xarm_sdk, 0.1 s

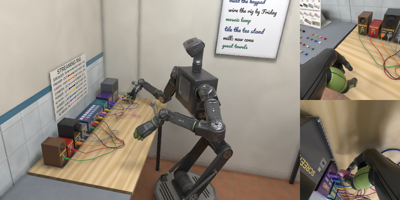R 389 -589 861, 94 35 -2, -4 3 -100, 0, tips 17 37 124, 17 57 125, 6 45 63, -10 43 56, -22 41 51. L 474 215 981, 16 -46 -87, -95 -31 -1, 10, tips 15 -29 124, 15 -65 126, 6 -43 74, -10 -40 66, -21 -39 59. Base. Camera 837 1488 1826, -29 -86 -42, -95 30 4
right.set_servo_cartesian([389.3, -588.6, 860.7, -91.3, 2.4, -69.6])
right.set_gripper_position(0)
right.move_thumb(16.6, 36.8, 124.1)
right.move_index(16.6, 57.4, 125.3)
right.move_middle(6.4, 44.9, 62.6)
right.move_ring(-10.2, 42.5, 56.1)
right.move_little(-21.9, 41.4, 51.0)
left.set_servo_cartesian([473.8, 215.5, 981.1, -179.4, -29.1, -72.3])
left.set_gripper_position(90)
left.move_thumb(15.1, -28.9, 124.0)
left.move_index(15.3, -64.7, 125.9)
left.move_middle(6.1, -43.4, 73.9)
left.move_ring(-9.9, -40.3, 65.9)
left.move_little(-21.5, -38.7, 59.3)
base.move(0.0, 0.0, 0.0)

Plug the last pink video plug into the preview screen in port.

right.set_servo_cartesian([404.6, -597.4, 849.3, -91.1, 2.8, -69.8])
right.move_thumb(21.1, 64.0, 112.0)
right.move_index(20.9, 31.4, 112.3)
right.move_middle(6.4, 44.9, 62.5)
right.move_ring(-10.4, 42.8, 56.0)
right.move_little(-21.4, 41.1, 51.3)
left.set_servo_cartesian([474.1, 215.3, 981.0, -179.4, -29.1, -72.3])
left.set_gripper_position(87)
left.move_thumb(14.4, -29.5, 124.0)
left.move_index(15.1, -64.5, 125.9)
left.move_middle(5.9, -42.8, 73.4)
left.move_ring(-9.9, -40.3, 65.1)
left.move_little(-21.3, -38.6, 59.2)
base.move(-0.1, -0.1, 0.0)
